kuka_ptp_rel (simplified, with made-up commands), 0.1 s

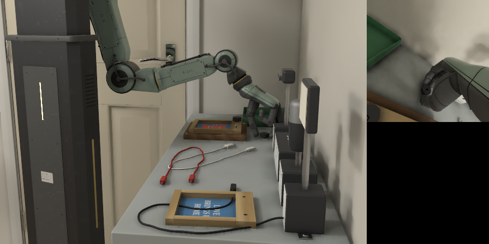R joints 74 8 98 -2 -69 3, 249 -530 21, 0 0 -100, 23 -97 0, 32, tips 18 31 148, 31 82 150, 7 82 150, -14 51 69. Torso joints 675. Base. Camera -1142 -960 373, 87 45 -22, 46 -89 -1

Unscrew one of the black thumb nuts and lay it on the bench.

PTP_REL {A1 0.00, A2 0.07, A3 0.42, A4 0.00, A5 -0.49, A6 -0.02}
GRIP(48.9)
SET_ring({ring_x 0.0, ring_y -0.6, ring_z 1.4})
